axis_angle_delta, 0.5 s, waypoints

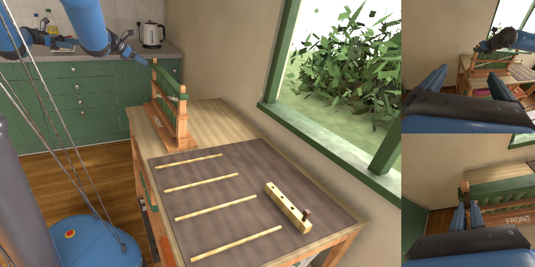R 654 63 264, 63 -52 -57, -64 -77 0, 15. L 527 418 319, 54 -83 -14, -84 -55 0, 94. Base. Camera -319 -737 589, 78 35 -52, 45 -89 7

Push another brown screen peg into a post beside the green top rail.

right position: 1.0 -0.8 0.0; gripper: 0.0
left position: 0.0 0.0 0.0
base: 0.0 0.0 0.0
